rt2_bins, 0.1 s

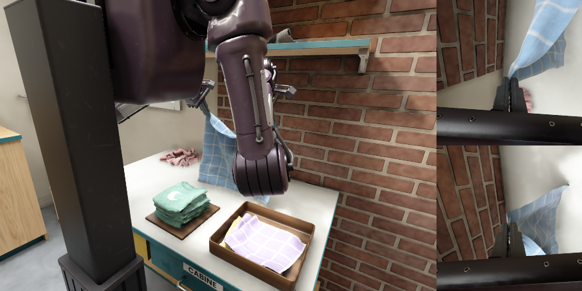R 468 -145 364, 61 0 -79, -79 0 -61, 2. L 469 152 364, 61 0 -79, -79 0 -61, 2. Base. Camera -297 -425 530, 79 53 -32, 56 -83 1

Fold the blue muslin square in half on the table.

0 128 128 128 128 128 128 255 128 128 128 128 128 128 255 128 128 128
